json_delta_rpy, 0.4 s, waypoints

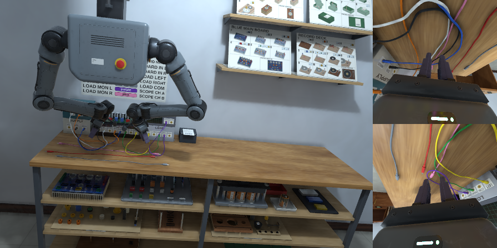R 241 -176 906, 21 -37 -91, 86 50 0, 26. L 322 156 878, 2 42 -91, -100 6 1, 20. Base. Camera -1291 -214 1549, 94 -12 -32, -9 -99 11

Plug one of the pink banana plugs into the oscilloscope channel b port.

{"right": {"position": {"x": -0.3, "y": -0.5, "z": 0.0}, "rotation": {"roll": -0.1, "pitch": 0.0, "yaw": 0.0}}, "left": {"position": {"x": -0.6, "y": -0.7, "z": -0.2}, "rotation": {"roll": -0.1, "pitch": 0.0, "yaw": 0.0}}, "base": {"forward": 3.7, "left": 109.5, "turn_left": -0.2}}
